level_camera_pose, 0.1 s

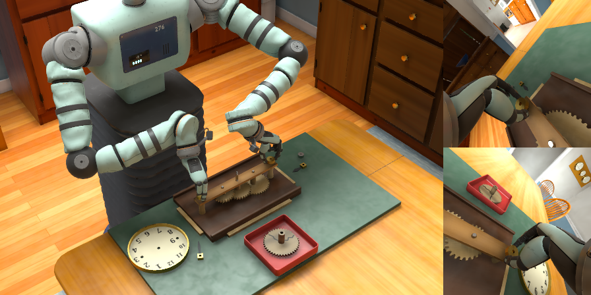R -97 1159 1208, 0 100 0, 32 0 -95, 12, tips 14 23 105, 13 58 106, 5 38 53. L 112 1161 1355, 0 100 0, -88 0 -48, 13, tips 11 -22 104, 14 -57 105, 5 -37 53. Base. Camera 1264, -2 63 77, 100 3 0
R476790552500600500532500405012t500500500i500500500m500500500 L528790589500600500412500452013t500500500i500500500m500500500 B500500500

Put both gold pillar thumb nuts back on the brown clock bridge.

R476790552500600501560501420015t499499500i500501500 L528790589500600500432500427015t500502500i500498500
